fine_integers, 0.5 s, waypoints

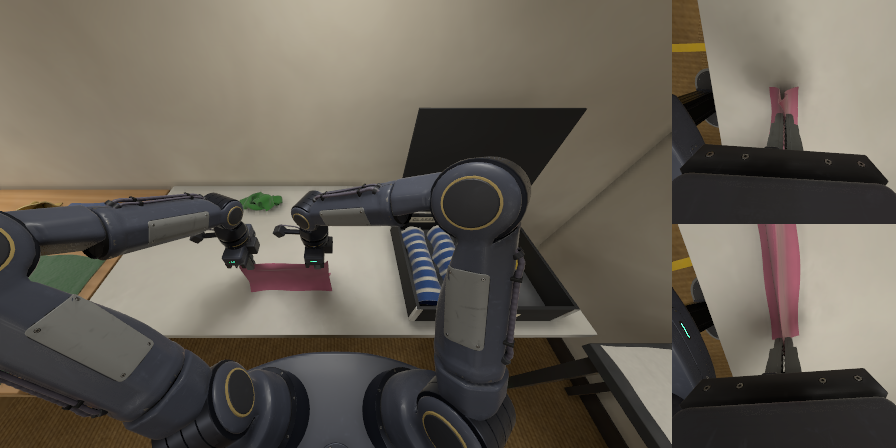R 394 55 115, 0 0 -100, 100 0 0, 2. L 392 251 115, 0 0 -100, 100 1 0, 2. Base. Head 0 49. Camera 51 1 686, 66 0 -75, 0 -100 0
39379,5451,11502,22166,22228,38,216,39184,25093,11524,-22121,-22298,-75,216,0,0,0,12,8508

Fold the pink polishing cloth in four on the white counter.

36036,903,14204,22173,22232,-40,0,35950,20518,14262,-22120,-22286,-18,0,-3,-13,1,-16,8504
